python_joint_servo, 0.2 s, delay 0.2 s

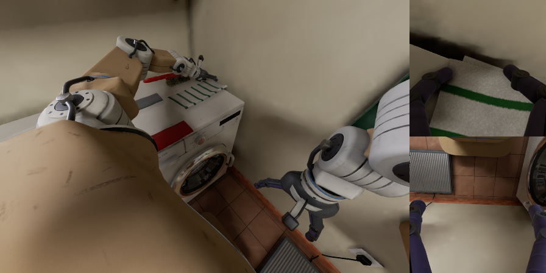R joints 111 -12 -90 97 -84 17 110, 283 14 46, 0 0 -100, 0 100 0, 126, tips 0 -74 146, 0 74 147. L joints 97 66 -125 54 -9 7 -147, 591 676 21, 80 17 -57, 34 -92 20, 64, tips 0 40 146, 0 -40 146. Torso joints 412. Camera 77 65 427, 40 51 -76, 79 -61 0
right.servo_j([1.940, -0.209, -1.573, 1.689, -1.463, 0.301, 1.914])
right.gripper.move(0.126)
right.move_thumb(0.000, -0.074, 0.146)
right.move_index(0.000, 0.074, 0.147)
left.servo_j([1.692, 1.145, -2.187, 0.951, -0.154, 0.123, -2.574])
left.gripper.move(0.064)
left.move_thumb(0.000, 0.040, 0.146)
left.move_index(0.000, -0.040, 0.146)
torso.move(0.412)

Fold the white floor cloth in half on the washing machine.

right.servo_j([1.941, -0.211, -1.575, 1.683, -1.462, 0.303, 1.909])
left.servo_j([1.670, 1.123, -2.181, 0.929, -0.146, 0.127, -2.558])
left.move_thumb(0.000, 0.041, 0.146)
